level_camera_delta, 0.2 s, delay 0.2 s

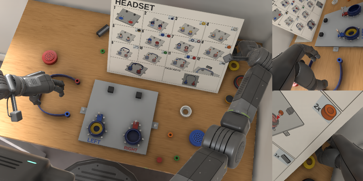R 388 1041 519, 0 100 -1, 9 1 100, 0, tips 33 78 95, 28 109 122, 5 41 64, -9 38 59, -22 37 55. L -279 981 351, 0 100 0, -88 0 -47, 61, tips 15 -9 125, 24 -85 126, 6 -84 126, -10 -40 66, -21 -39 60. Base. Camera 1083, 1 93 36, 100 -1 0

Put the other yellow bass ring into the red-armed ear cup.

R500501501500500500500t500492507i500499500m500499505r500500501l500500500 L500500500500500500501t500500500i500500500m500500500r500500500l500500500 B500500500
